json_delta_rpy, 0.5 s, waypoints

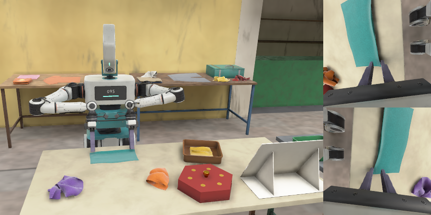R 373 -126 829, 34 0 -94, 94 -1 34, 28. L 376 108 829, 34 0 -94, -94 1 -34, 28. Base. Camera 2008 -117 1606, -93 23 -30, 23 97 4

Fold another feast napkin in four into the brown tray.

{"right": {"position": {"x": 2.6, "y": -10.9, "z": 40.0}, "rotation": {"roll": 0.3, "pitch": 0.1, "yaw": 0.0}, "grip": 0.24}, "left": {"position": {"x": -6.0, "y": -3.7, "z": 40.0}, "rotation": {"roll": -0.7, "pitch": 2.9, "yaw": 4.1}, "grip": 0.26}}
